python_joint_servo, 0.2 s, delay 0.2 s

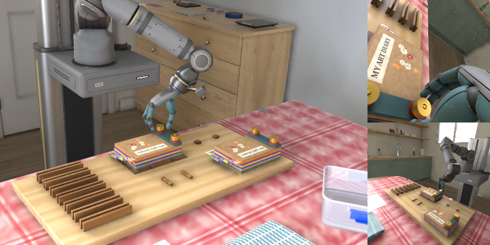R joints 29 67 59 96 108 -96 -8, 440 12 85, 0 0 -100, -45 -89 0, 31, tips 12 18 104, 20 61 105, 6 61 105. Torso joints 564. Base. Camera 1417 -648 600, -73 56 -39, 59 81 4
arm.servo_j([0.498, 1.169, 1.026, 1.671, 1.883, -1.668, -0.136])
arm.gripper.move(0.031)
arm.move_thumb(0.012, 0.018, 0.104)
arm.move_index(0.020, 0.061, 0.105)
arm.move_middle(0.006, 0.061, 0.105)
torso.move(0.564)
base.move(0.000, 0.000, 0.000)

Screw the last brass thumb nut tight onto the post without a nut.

arm.servo_j([0.658, 0.981, 1.041, 2.133, 1.405, -1.343, -0.646])
arm.gripper.move(0.030)
arm.move_thumb(0.012, 0.017, 0.104)
